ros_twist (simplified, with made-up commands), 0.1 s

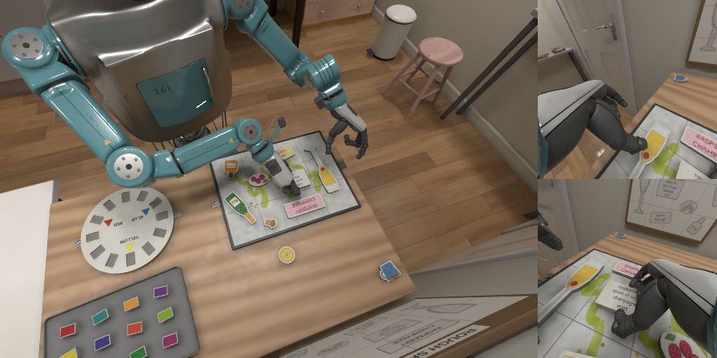R 527 165 19, 12 49 -86, 97 -25 -1, 33, tips 15 14 110, 16 79 110, 6 45 63. L 563 302 108, 36 -36 -86, -69 -72 1, 48, tips 15 -3 124, 15 -90 125, 6 -43 74. Base. Camera 755 -98 676, -37 27 -89, 56 83 2

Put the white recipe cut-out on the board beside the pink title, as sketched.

right_twist: {linear: {x: 0.004, y: 0.000, z: -0.021}, angular: {x: 0.00, y: 0.00, z: 0.00}}
right_gripper: {position: 0.018}
right_thumb: {thumb_x: 0.000, thumb_y: 0.000, thumb_z: 0.000}
right_index: {index_x: 0.000, index_y: 0.000, index_z: 0.000}
right_middle: {middle_x: 0.000, middle_y: 0.000, middle_z: 0.000}
left_twist: {linear: {x: 0.000, y: 0.000, z: 0.000}, angular: {x: 0.00, y: 0.00, z: 0.00}}
left_gripper: {position: 0.048}
left_thumb: {thumb_x: 0.000, thumb_y: 0.000, thumb_z: 0.000}
left_index: {index_x: 0.000, index_y: 0.000, index_z: 0.000}
left_middle: {middle_x: 0.000, middle_y: 0.000, middle_z: 0.000}
cmd_vel: {linear: {x: 0.000, y: 0.000}, angular: {z: 0.00}}
